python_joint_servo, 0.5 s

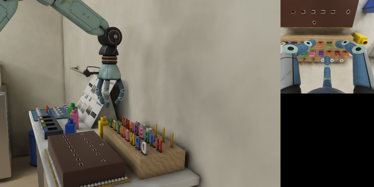R joints -8 24 94 -1 58 -53, 508 68 216, -1 0 -100, 49 87 -1, 53, tips 0 -40 147, 28 16 147, -28 16 147. Torso joints 315. Base. Camera 175 -924 433, 42 89 -17, 91 -42 2
arm.servo_j([-0.134, 0.426, 1.638, -0.010, 1.012, -0.917])
arm.gripper.move(0.053)
arm.move_thumb(0.000, -0.040, 0.147)
arm.move_index(0.028, 0.016, 0.147)
arm.move_middle(-0.028, 0.016, 0.147)
torso.move(0.315)
base.move(0.000, 0.000, 0.000)

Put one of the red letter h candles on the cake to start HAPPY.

arm.servo_j([-0.182, 0.643, 1.378, -0.013, 1.046, -0.868])
arm.gripper.move(0.017)
arm.move_thumb(0.000, -0.021, 0.144)
arm.move_index(0.008, 0.005, 0.142)
arm.move_middle(-0.008, 0.005, 0.142)
